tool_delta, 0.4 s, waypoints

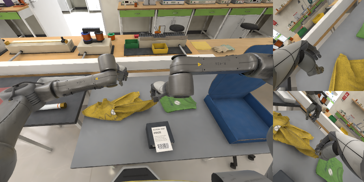R 102 469 349, 0 100 0, -31 0 95, 0, tips 19 53 131, 24 62 136, 6 57 134, -11 55 131. L -88 491 511, 0 100 0, -26 0 -97, 34, tips 14 -25 134, 25 -76 135, 6 -76 135, -11 -76 131. Base. Head -3 49. Camera 624, 0 75 66, 100 0 0

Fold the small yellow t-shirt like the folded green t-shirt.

R500500500t503528483i497475489m500490495r500499500 L508498504500500501501t500500500i500500500m500500500r500500500 B500500500
